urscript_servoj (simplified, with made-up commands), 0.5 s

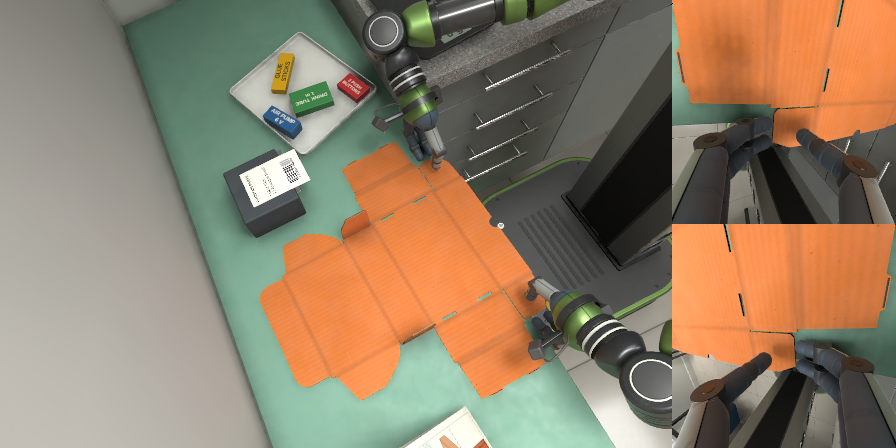R joints 17 -5 88 62 -104 75, 399 -165 824, -2 42 -91, 3 -91 -42, 26, tips 0 -22 145, 12 21 147, -12 21 147. L joints 20 -8 90 62 -103 75, 387 171 823, 2 -43 -90, 3 -90 43, 26, tips 0 22 145, 12 -20 146, -12 -21 147. Torso joints 713. Base. Camera 669 244 1656, -6 -40 -91, -90 42 -13
right: servoj([0.3052, -0.0887, 1.5300, 1.0765, -1.8156, 1.3046])
right: rq_move(203)
right: set_thumb([0.000, -0.022, 0.145])
right: set_index([0.012, 0.021, 0.147])
right: set_middle([-0.012, 0.021, 0.147])
left: servoj([0.3500, -0.1391, 1.5746, 1.0873, -1.7942, 1.3083])
left: rq_move(203)
left: set_thumb([0.000, 0.022, 0.145])
left: set_index([0.012, -0.020, 0.146])
left: set_middle([-0.012, -0.021, 0.147])
set_torso([0.713])
set_base([0.000, 0.000, 0.0000])

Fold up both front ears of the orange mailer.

right: servoj([0.3000, -0.0907, 1.5540, 1.1356, -1.8344, 1.3418])
right: rq_move(201)
right: set_index([0.012, 0.021, 0.146])
left: servoj([0.3360, -0.1418, 1.6040, 1.1408, -1.8063, 1.3542])
left: rq_move(201)
left: set_index([0.012, -0.021, 0.147])
left: set_middle([-0.012, -0.022, 0.147])
set_base([0.000, 0.000, -0.0001])
